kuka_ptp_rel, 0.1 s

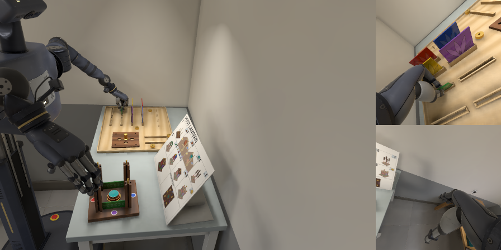R joints 93 95 -62 126 82 -90 45, 400 -420 417, 0 0 -100, 97 -26 0, 96, tips 15 -12 123, 21 106 124, 4 106 125, -13 107 122, -28 104 102. L joints 94 117 -135 93 112 -13 -34, 246 632 39, -1 0 -100, -98 -19 1, 0, tips 15 -37 125, 17 -52 126, 6 -44 69, -10 -41 62, -21 -40 56. Torso joints 765. Base. Camera 615 -836 817, 5 87 -50, 99 1 11

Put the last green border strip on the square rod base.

R: PTP_REL {A1 -0.02, A2 0.05, A3 -0.03, A4 -0.01, A5 0.00, A6 0.07, A7 -0.04}
L: PTP_REL {A1 -1.85, A2 0.19, A3 1.93, A4 0.89, A5 -0.52, A6 -0.17, A7 1.03}
